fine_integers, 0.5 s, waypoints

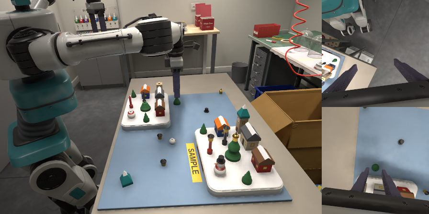R 525 -204 67, 0 0 -100, -54 -84 0, 44. L 373 235 264, 0 0 -100, 0 100 0, 128. Base. Camera 42 -856 473, 45 74 -51, 83 -55 -6
52463,-20387,6654,30123,-8848,-9,4403,37303,23482,26371,4,31413,-5,12800,0,0,0

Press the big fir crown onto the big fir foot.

52459,-20527,3264,30134,-8863,12,4403,37299,23480,26365,3,31414,-5,12800,-6,3,0
